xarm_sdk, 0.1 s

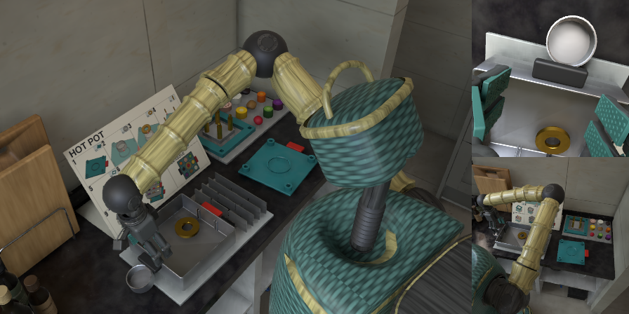R 500 208 131, 3 -18 -98, 99 12 0, 87. Base. Camera -230 523 1121, 58 -47 -67, -64 -77 -1
arm.set_servo_cartesian([500.1, 207.8, 130.6, 179.8, 10.7, 96.7])
arm.set_gripper_position(657)
base.move(0.0, 0.0, 0.0)

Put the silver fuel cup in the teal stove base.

arm.set_servo_cartesian([504.3, 240.8, 110.4, 179.1, 11.4, 98.5])
